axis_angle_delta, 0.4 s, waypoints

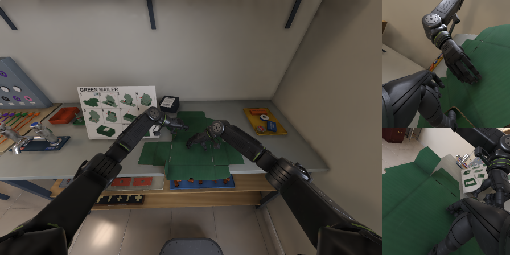R 550 -33 13, 1 4 -100, 17 99 4, 81, tips 13 -11 103, 18 89 104, 4 90 105, -11 90 102, -24 88 86. L 625 56 64, 18 -18 -97, -14 97 -21, 34, tips 11 -7 93, 13 -70 93, 5 -37 63, -8 -34 56, -18 -33 50. Base. Head 0 45. Camera 130 -1 594, 71 0 -70, 0 -100 0

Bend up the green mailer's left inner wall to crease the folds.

right position: 0.0 -0.2 -1.6; rotation: -0.04 0.99 -0.15 0.6; gripper: 7.3; thumb: 0.2 1.3 0.2; middle: -0.1 -0.3 0.2
left position: -2.0 9.0 2.0; rotation: -0.08 0.44 0.90 11.5; gripper: 3.4; thumb: 0.0 -0.1 0.0; index: 0.0 0.0 0.0; ring: 0.0 -0.1 0.0; little: 0.0 0.1 0.0
base: 0.0 0.0 0.0
